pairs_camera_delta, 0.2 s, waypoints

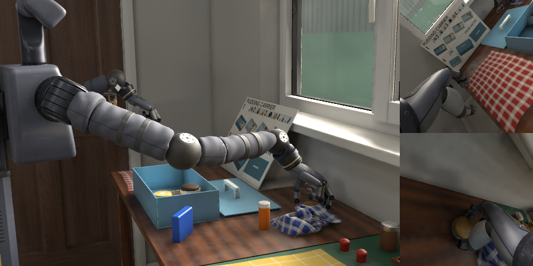R 329 214 1441, 2 98 19, 98 2 -21, 57, tips 15 9 125, 24 81 126, 6 80 126, -10 40 66, -21 39 59. L -212 -16 1908, 3 98 19, -100 2 6, 53, tips 15 -13 124, 24 -80 125, 6 -81 126, -10 -40 66, -21 -39 60. Base. Camera 508, -3 -98 -19

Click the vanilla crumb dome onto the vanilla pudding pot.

R: position x=+0 y=+0 z=+0 grip=-15 thumb thumb_x=+0 thumb_y=+5 thumb_z=+0 index index_x=+0 index_y=+0 index_z=-1 middle middle_x=+0 middle_y=-3 middle_z=-1 ring ring_x=+0 ring_y=+0 ring_z=-1 little little_x=+0 little_y=+0 little_z=+0 | L: position x=+0 y=+0 z=+0 grip=+1 thumb thumb_x=+0 thumb_y=+1 thumb_z=+0 index index_x=+0 index_y=+0 index_z=+0 middle middle_x=+0 middle_y=+0 middle_z=+0 ring ring_x=+0 ring_y=+0 ring_z=+0 little little_x=+0 little_y=+0 little_z=+0
